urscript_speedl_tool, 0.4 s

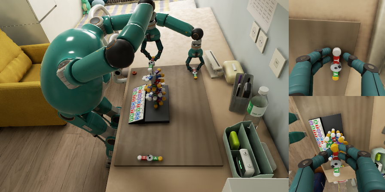R -22 530 810, 4 100 -9, 98 -5 -19, 10, tips 0 -18 145, 12 10 146, -12 9 146. L 230 808 1050, -4 100 -9, 100 3 -7, 29, tips 0 24 145, 12 -23 146, -12 -23 147. Base. Camera 1588, -9 69 71, 99 13 0

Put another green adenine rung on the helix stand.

speedl(in_tool([0.003, -0.001, 0.022, 0.00, 0.00, 0.00]), a=5) # right
rq_move(255) # right
set_thumb([0.000, 0.000, 0.000]) # right
set_index([0.000, 0.000, 0.000]) # right
set_middle([0.000, 0.000, 0.000]) # right
speedl(in_tool([0.000, 0.000, 0.000, 0.00, 0.00, 0.00]), a=5) # left
rq_move(194) # left
set_thumb([0.000, 0.000, 0.000]) # left
set_index([0.000, 0.000, 0.000]) # left
set_middle([0.000, 0.000, 0.000]) # left
set_base([0.000, 0.000, 0.000])
